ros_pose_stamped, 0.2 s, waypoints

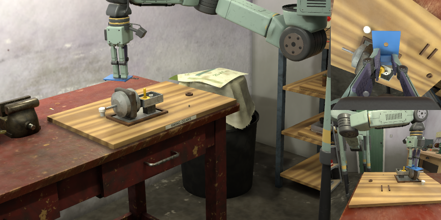R 731 249 150, 1 0 -100, 11 -99 0, 23. Base. Camera -143 1657 588, 43 -84 -33, -89 -45 -4
pose: {position: {x: 0.7312, y: 0.2488, z: 0.1504}, orientation: {x: -0.998, y: -0.055, z: -0.004, w: 0.002}}
gripper: {position: 0.0229}
base: {forward: 0.0000, left: 0.0000, turn_left: 0.000}

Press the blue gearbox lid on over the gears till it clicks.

pose: {position: {x: 0.7072, y: 0.2447, z: 0.1514}, orientation: {x: -0.970, y: -0.244, z: -0.002, w: 0.000}}
gripper: {position: 0.0004}
